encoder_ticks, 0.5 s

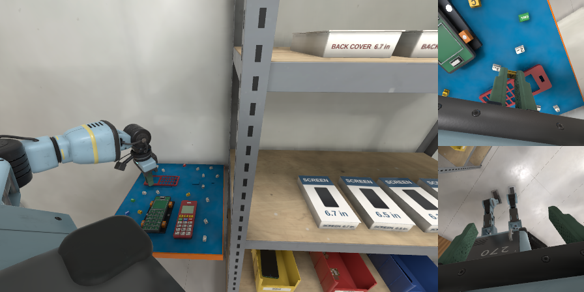R joints 120 31 -52 129 -52 115 -70, 263 -141 357, 0 0 -100, 0 -100 0, 110. L joints 55 87 -46 90 -93 78 -6, 386 607 57, 1 2 -100, 14 99 2, 13. Torso joints 459. Base. Head 39 32. Camera 151 57 548, 66 54 -52, 63 -78 0
3418,2398,1454,3518,1452,3361,1256,110,2671,3043,1521,3073,988,2936,1984,13,459,0,0,2048,2492,2407

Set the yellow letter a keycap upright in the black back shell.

3420,2397,1455,3518,1452,3361,1256,110,2691,3156,1412,3375,981,2847,2662,10,458,0,0,2048,2491,2407
